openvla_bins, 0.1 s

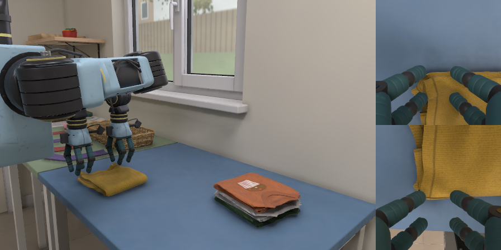R -347 139 968, -1 98 21, 71 15 -69, 26, tips 18 -22 131, 19 21 131, -19 21 131, -19 -21 131. L -240 118 1072, -1 98 21, 71 15 -69, 26, tips 18 21 131, 19 -21 131, -19 -21 131, -19 21 131. Base. Camera 392, 1 -98 -21

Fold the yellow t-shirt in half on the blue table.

128 131 128 128 129 128 63 128 128 128 128 128 128 128 128 128 128 128 128 129 131 128 128 128 128 62 128 128 128 128 128 128 128 128 128 128 128 128 128 128 128
